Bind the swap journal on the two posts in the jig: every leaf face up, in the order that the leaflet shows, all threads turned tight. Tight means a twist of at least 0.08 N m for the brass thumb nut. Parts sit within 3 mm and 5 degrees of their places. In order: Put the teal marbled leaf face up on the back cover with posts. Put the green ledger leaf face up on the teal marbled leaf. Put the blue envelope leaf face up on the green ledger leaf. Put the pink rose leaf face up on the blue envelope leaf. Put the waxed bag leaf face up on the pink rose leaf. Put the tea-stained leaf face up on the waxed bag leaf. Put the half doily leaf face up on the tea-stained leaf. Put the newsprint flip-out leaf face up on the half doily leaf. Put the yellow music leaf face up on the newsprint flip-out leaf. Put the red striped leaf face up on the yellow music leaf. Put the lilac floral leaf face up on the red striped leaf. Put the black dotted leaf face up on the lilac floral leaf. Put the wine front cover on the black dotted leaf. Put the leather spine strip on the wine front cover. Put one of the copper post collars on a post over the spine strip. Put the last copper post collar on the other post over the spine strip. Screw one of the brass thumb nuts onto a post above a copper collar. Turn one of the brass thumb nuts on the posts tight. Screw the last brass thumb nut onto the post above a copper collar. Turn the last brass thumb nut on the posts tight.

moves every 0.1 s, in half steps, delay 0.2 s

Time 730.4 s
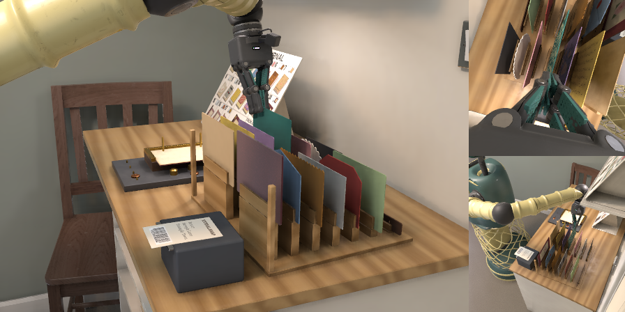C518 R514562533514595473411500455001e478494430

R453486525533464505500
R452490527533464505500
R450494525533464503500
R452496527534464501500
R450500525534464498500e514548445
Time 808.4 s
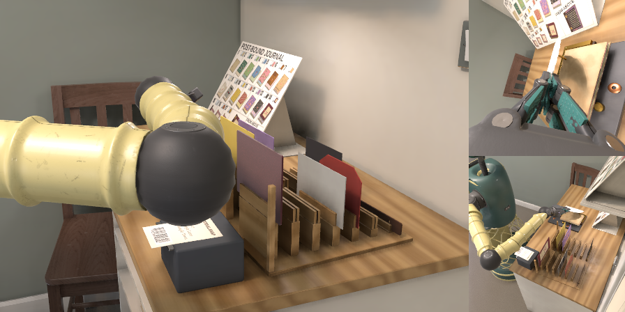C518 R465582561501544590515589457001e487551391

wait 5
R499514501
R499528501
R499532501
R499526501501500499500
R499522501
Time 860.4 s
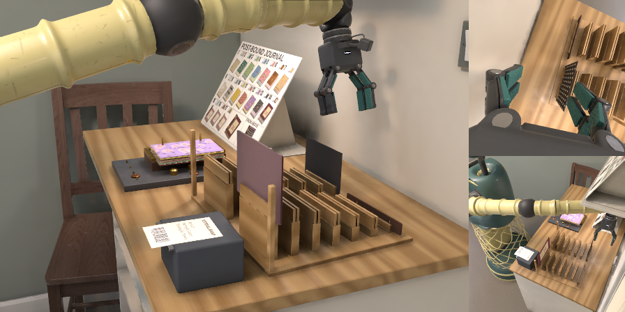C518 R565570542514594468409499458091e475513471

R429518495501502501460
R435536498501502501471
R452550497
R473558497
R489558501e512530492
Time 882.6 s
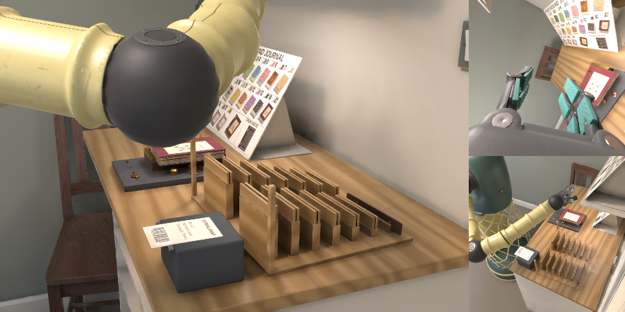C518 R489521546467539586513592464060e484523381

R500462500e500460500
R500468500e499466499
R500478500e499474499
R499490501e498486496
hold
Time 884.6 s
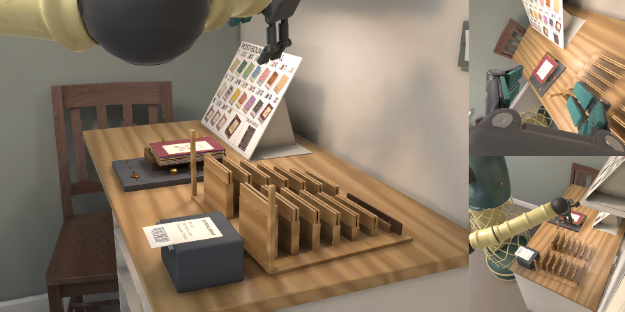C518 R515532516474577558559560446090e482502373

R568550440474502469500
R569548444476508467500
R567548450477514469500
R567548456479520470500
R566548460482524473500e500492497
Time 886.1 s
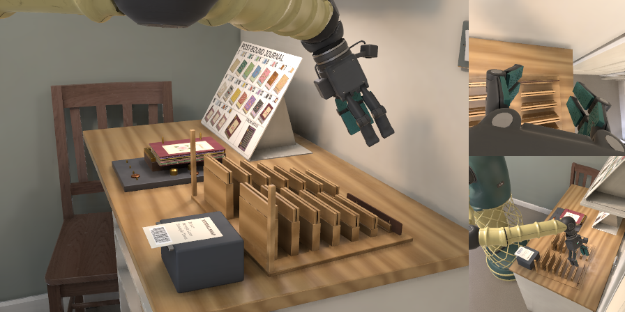C518 R565570490549587492499491400090e487498388

R534532534496568483500
R527528538495568482500
R525524541495566482500
R524524546495564482500
R521522546493560483500
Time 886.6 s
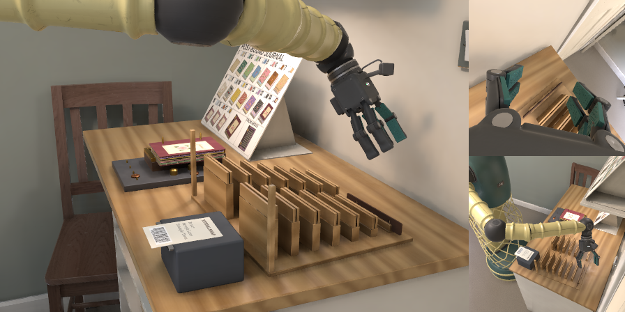C518 R575579498545579458440492421090e490506421

R515520546495558485500
R510512536495546488500
R506510527495532490500
R502504515498516493500
R500500508498506496500
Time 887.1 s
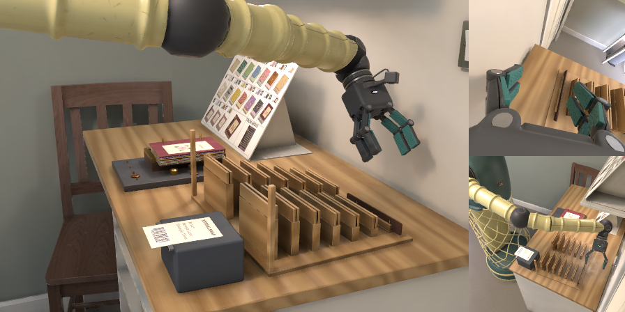C518 R579583507529572437410497456090e484514457

R500500503
hold
hold
hold
hold
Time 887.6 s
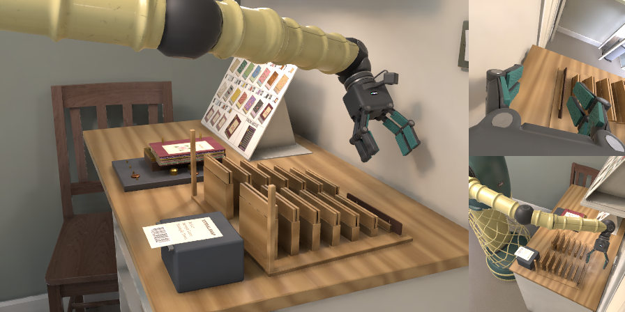C518 R579584508528571435409499459090e483515460

hold
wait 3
R480494501500500500460
R455488502500500500460
R435486500500500500460
R425492500501500501460
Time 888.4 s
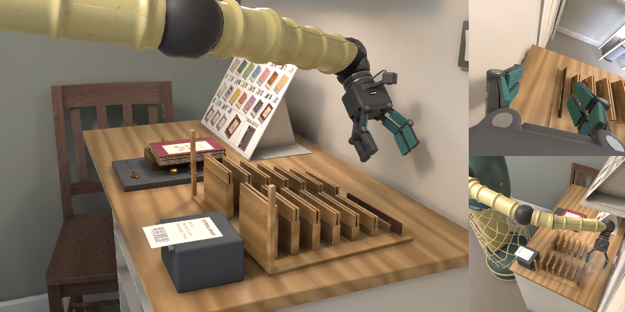C518 R577583509529571435409499458083e485514455

R434516502501500501472e509514451
R452542502e500530479
R475560501e494536500
R492562500e491536510
R497560500
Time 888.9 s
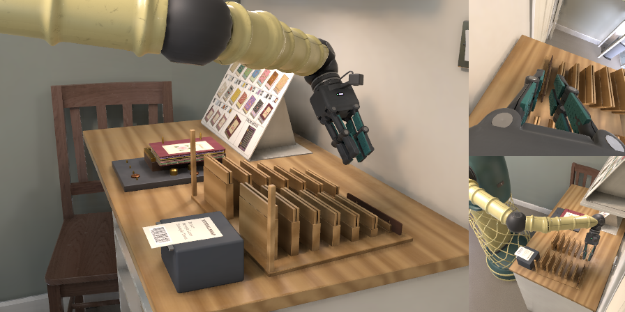C518 R561587509529571436409499458022e486518444

R497558500
R500548500
R499536501
R499518501
hold
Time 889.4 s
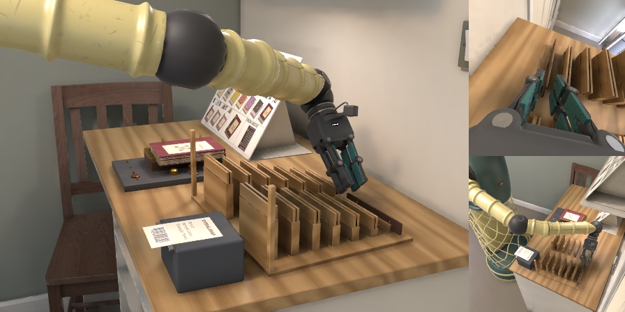C518 R560602509528571436409499458022e484525448

hold
hold
R500500500
hold
hold
hold
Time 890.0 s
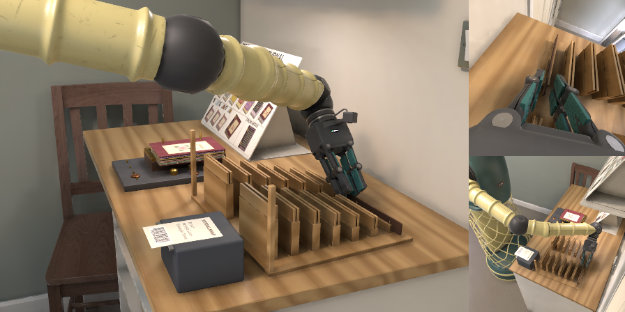C518 R560604509529571436409499458022e484526448

hold
R500500500500500500478
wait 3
R500496500
R499484501
R497466500
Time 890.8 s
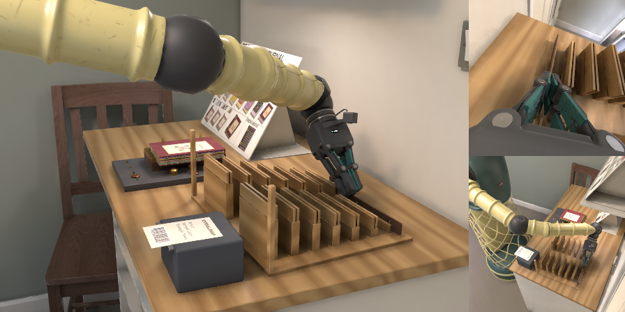C518 R560604509529571436409499458002e484526448

R492444503503498500500
R483430509507496498500
R461438522515488495500
R438454536524482492500
R427468539529480491500
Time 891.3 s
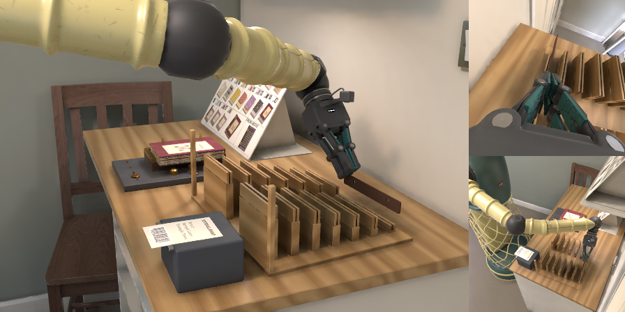C518 R556590511533574442411504454002e487518439

R424470542531478493500
R424474542529478491500
R424478542529478491500
R423482544529476491500e497516446
R426482543529476491500
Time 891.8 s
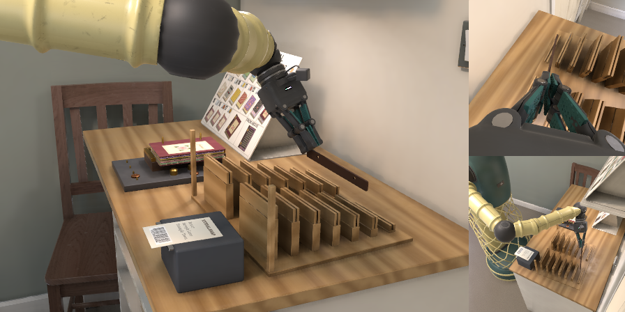C518 R534582523550583475425528440002e489516421

R426486543531478490500
R423488544531476490500
R422490545531476490500
R423490544531476490500
R426494543531476490500
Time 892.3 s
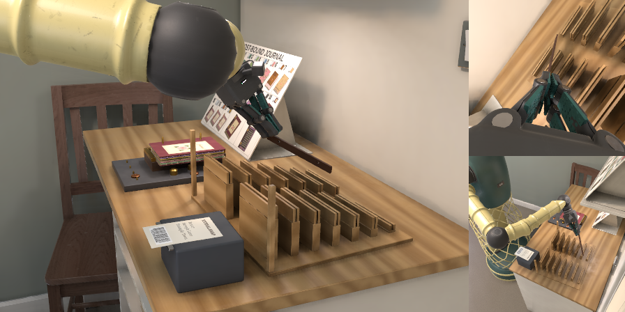C518 R515578534559580507441549436002e488521410

R423498544531476490500
R423498544531476490500
R422500545531476490500
R424502542529476489500
R423506544529476489500e472578480
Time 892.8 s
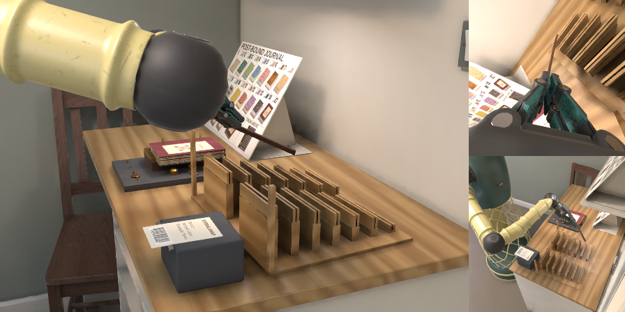C518 R492576546560567543461572443002e485530404

R424508542532476488500e456606480
R424510542532478488500e447618481
R423512541530478487500e438620485
R423514544530476487500e440606489
R422518545532476486500e446588491
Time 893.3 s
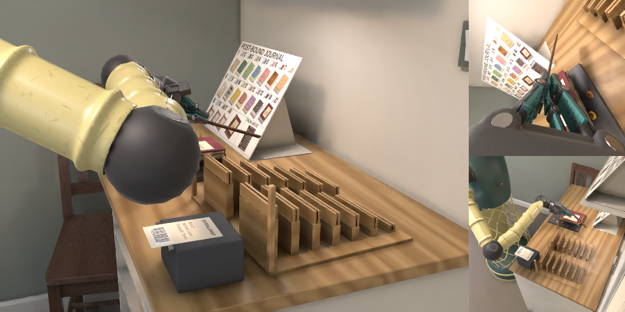C518 R474578556555548568477587457002e474555401

R423520544533478487500
R426526541531478490500
R432532536526480489500
R450536525519484491500e433576493
R468536514512490495500e433572491
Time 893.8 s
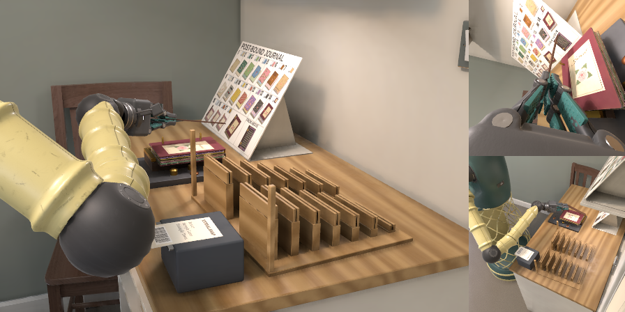C518 R454583567543521588493598480002e459576400

R486526506e453548492
R496512502e480520498
Re496504499
hold
hold
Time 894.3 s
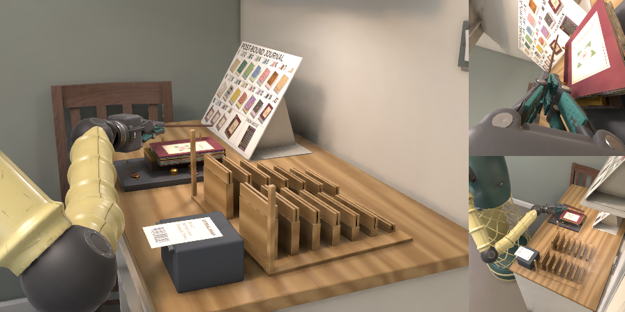C518 R450587569540515590496599485002e450586399

hold
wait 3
R500514500e474522496
R500526500501500499500e452542494
R500530500e447544493
R500522500e460532496
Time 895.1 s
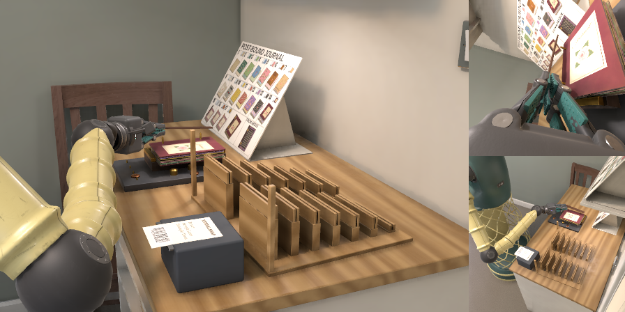C518 R450590569540515591496599485002e445590398

R500520500e467526497
R499516499e473522497
R499508499e483514498
R500502500e493504499
Re497500500
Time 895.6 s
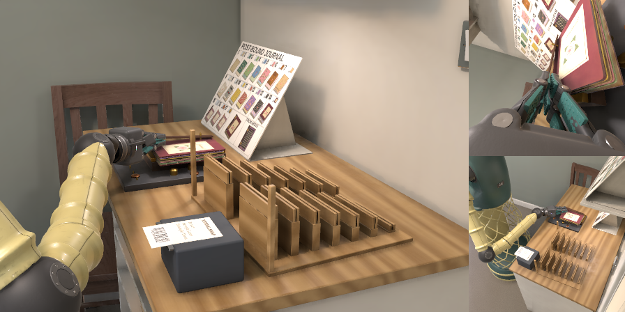C518 R450595569540514591497599486002e437597397

hold
hold
R499500501
R499500504500500500510
R499500504500500500503
hold
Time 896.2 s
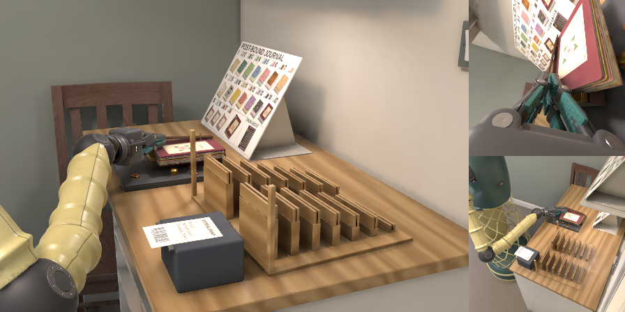C518 R450595569540514591497599486003e437597398

hold
R499500499
R492496485
R486492471
R481482461
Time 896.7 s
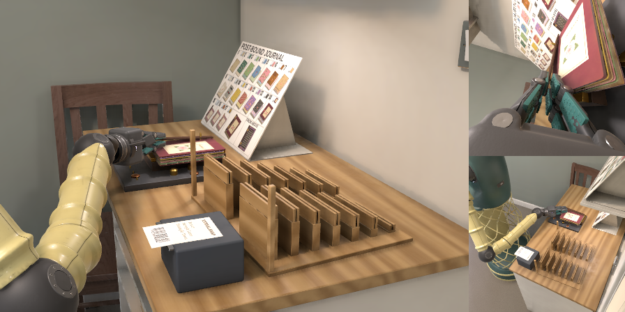C518 R450595569540514591497599486008e436597397

R481474458499500499505
R479454457494498497500
R482442457485496492514
R490452469469492483500e572436489
R496474483455486473507e569440511
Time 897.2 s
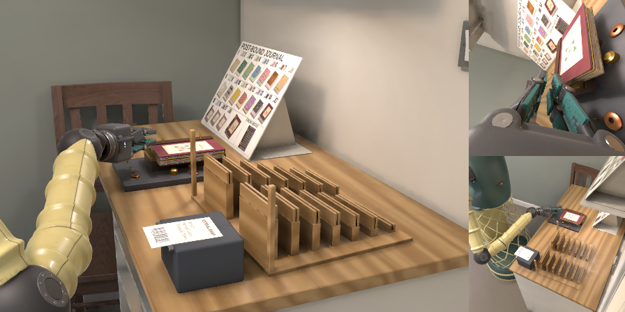C518 R445587558539517590498598483016e442590387

R498488493447482469500e562448524
R498492493445480469500e565442532
R498492493448478472500e574428537
R500494492449476473500e586406540
R500496492448472474500
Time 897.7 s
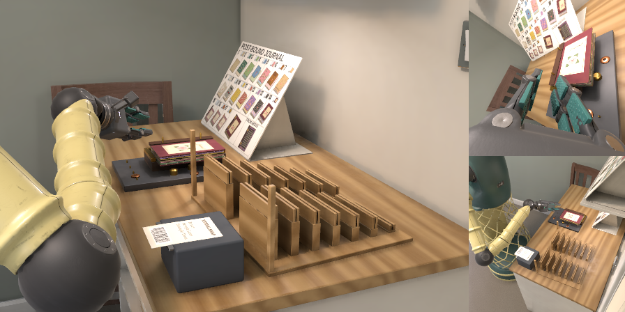C518 R444581553535544583527580447029e459575392

R500498492446468476503
R500500492446464476500
R500502492448462480500e568372553
R500504492448458483500
R501508490451456485503
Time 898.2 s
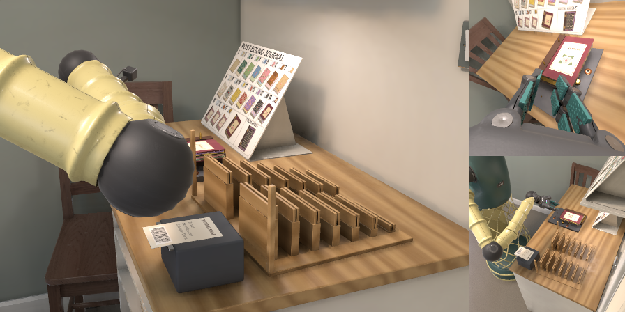C518 R443581550527571565561540432029e480543405

R502510491453454487503
R502512491453452490500e528400555
R502512491454450494500
R501516490457450497500
R501518490457448499500
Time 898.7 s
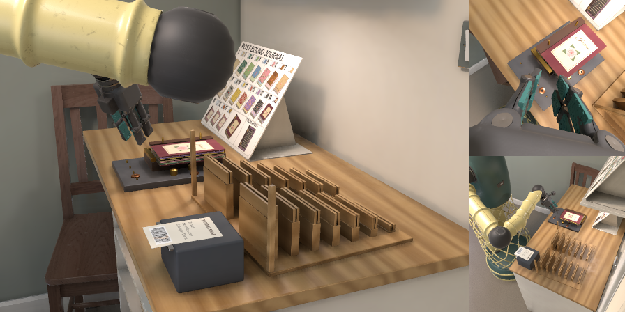C518 R444584547515591540589505455032e489515419

R500520492459446503500e504448555
R501520493463448505500e499470555
R501522493468454506500
R500518494473464506500
R498512496482474505500
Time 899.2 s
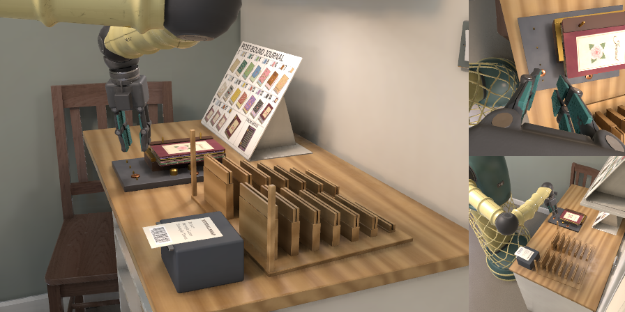C518 R444590544503599510600497502032e490503433

R499504499490486502500
hold
R500500500
hold
hold
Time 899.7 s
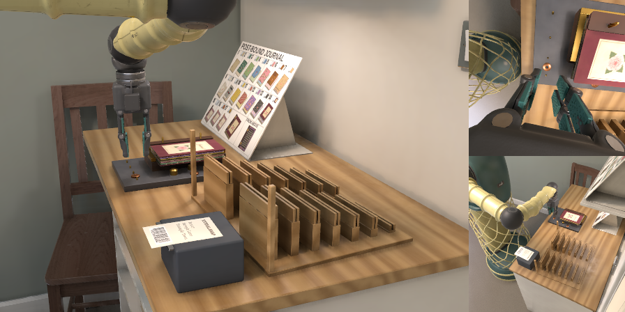C518 R444592543499600499598501518032e489501437

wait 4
R494518503501488501500
R490538505501480501500
R493558505500486500500
R497564503500494500500
R500556500e496540502
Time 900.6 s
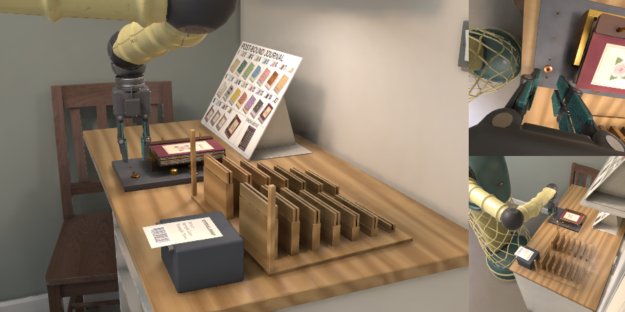C518 R443597544499600499596501527032e489505439

R500538500
R500520500
hold
R500504500500500500481
hold
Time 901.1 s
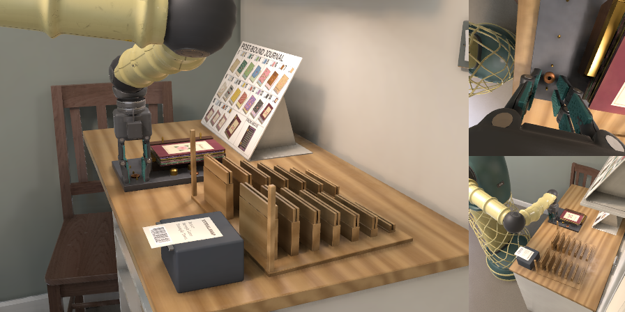C518 R443607544499600499596501528032e488511439

hold
hold
hold
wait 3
R499484501
R499462501
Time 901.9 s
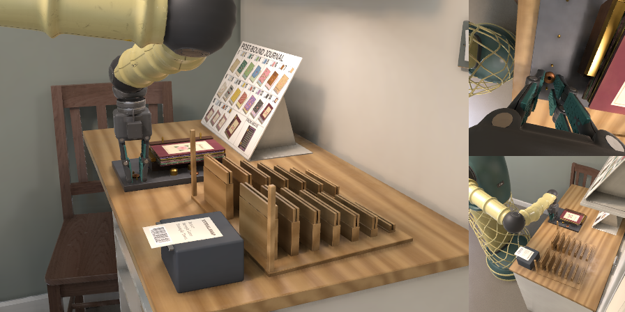C518 R443607544499600500596501528020e488511439

R502440504
R506434514
R519444542
R531464571e492492547
R537472585
